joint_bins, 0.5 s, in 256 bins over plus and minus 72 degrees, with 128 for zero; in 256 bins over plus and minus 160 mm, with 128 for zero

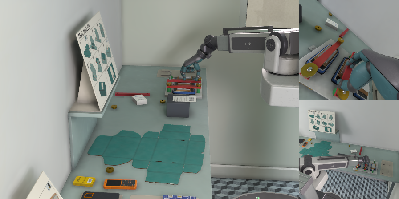R joints 50 77 86 35 -60 -69, 508 -397 68, -1 1 -100, 100 9 -1, 49, tips 24 13 122, 24 77 123, 6 77 123, -9 32 79, -18 32 70. Torso joints 697. Base. Camera 250 2149 941, 17 -91 -37, -98 -19 0

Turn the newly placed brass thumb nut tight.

134 128 123 129 125 122 118 123 129 127 128 128 128 128 128 128 128 128 128 128 128 128 128 128 128 128
